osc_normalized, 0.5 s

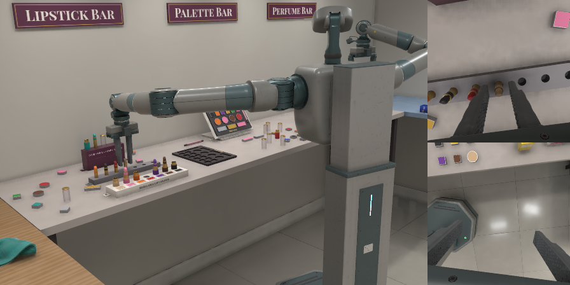R 381 -475 308, 0 0 -100, 0 -100 0, 128. L 493 734 56, 0 0 -100, 26 -97 0, 36. Base. Camera -1314 1193 622, 87 -42 -26, -45 -89 -3

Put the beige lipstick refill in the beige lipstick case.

[0.000, 0.000, 0.000, 0.000, 0.000, 0.000, -1.00, 0.004, -0.004, 0.000, 0.000, 0.000, 0.000, 0.99, 0.000, 0.000, 0.000]
